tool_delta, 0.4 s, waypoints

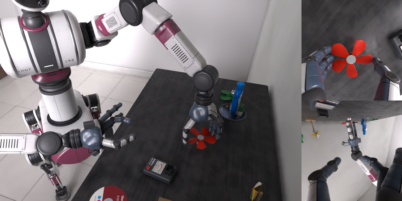R -79 521 532, 97 1 26, -26 0 97, 55, tips 0 -37 144, 23 102 129, 0 36 146, -23 102 129. L 175 624 595, 2 99 -15, -93 -4 -36, 98, tips 0 62 145, 23 -56 146, 0 -54 147, -23 -56 146. Camera 686, -1 61 79, 100 1 0

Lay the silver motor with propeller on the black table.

R499500500500499500501t500499500i500500500m500501500r500500500 L498497520500500500497t500497501i500502500m500500500r500502500
